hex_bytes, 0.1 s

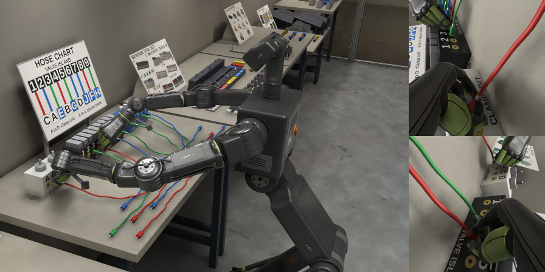R -374 902 1760, -53 83 17, -36 -4 -93, 0, tips 16 38 123, 16 61 125, 6 45 63, -10 43 56, -22 42 51. L -484 918 1487, -57 79 21, -34 0 -94, 3, tips 19 -34 106, 18 -58 108, 6 -46 62, -10 -43 56, -22 -41 50. Base. Camera 1804, 2 43 90, 100 -5 0

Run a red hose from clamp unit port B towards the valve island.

7D17F5815800800800FFF8008008008008008008008008008008008008008008008028017FC800800800FFF800800800800800800800800800800800800800800800800800800
